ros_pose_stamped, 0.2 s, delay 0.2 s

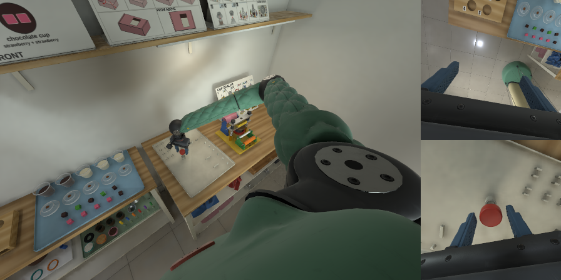R 703 -268 80, 0 0 -100, 84 55 0, 54. L 625 636 593, 0 0 -100, 0 -100 0, 110. Base. Head -38 47. Camera 125 -46 831, 54 -42 -73, -61 -79 1
right_pose: {position: {x: 0.7034, y: -0.2681, z: 0.0802}, orientation: {x: 0.475, y: 0.880, z: 0.001, w: 0.000}}
right_gripper: {position: 0.0539}
left_pose: {position: {x: 0.6250, y: 0.6357, z: 0.5934}, orientation: {x: 1.000, y: 0.000, z: -0.001, w: 0.001}}
left_gripper: {position: 0.1100}
base: {forward: 0.0000, left: 0.0000, turn_left: 0.000}
head: {pan: -0.656, tilt: 0.819}

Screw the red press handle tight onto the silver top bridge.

right_pose: {position: {x: 0.7034, y: -0.2673, z: 0.0798}, orientation: {x: 0.475, y: 0.880, z: -0.001, w: 0.000}}
right_gripper: {position: 0.0003}
left_pose: {position: {x: 0.6254, y: 0.6356, z: 0.5932}, orientation: {x: 1.000, y: 0.000, z: -0.001, w: 0.000}}
head: {pan: -0.654, tilt: 0.818}
